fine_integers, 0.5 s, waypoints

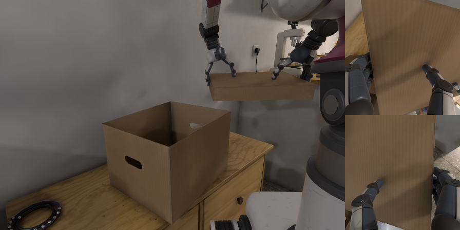R 610 -126 361, 40 25 -88, 6 -97 -25, 107, tips 0 -54 147, 23 70 145, 0 70 145, -23 71 145. L 710 136 360, 7 -30 -95, -7 -95 30, 107, tips 0 55 147, 23 -69 145, 0 -69 145, -23 -69 145. Camera -296 308 492, 95 7 -31, 7 -100 -3
60959,-12625,36095,-28155,-81,-6029,10689,0,-5426,14721,2303,6980,14509,0,7033,14518,-2303,7071,14518,71018,13577,35995,28321,-790,1122,10714,0,5542,14715,2303,-6950,14521,0,-6942,14524,-2303,-6936,14532

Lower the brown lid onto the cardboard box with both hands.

58304,-2788,38095,-27640,-2871,-5747,9156,0,-5419,14764,2303,5782,14807,0,5882,14797,-2303,5791,14829,63378,23083,37995,28258,1813,1468,9246,0,5387,14803,2303,-5702,14822,0,-5844,14824,-2303,-5791,14830
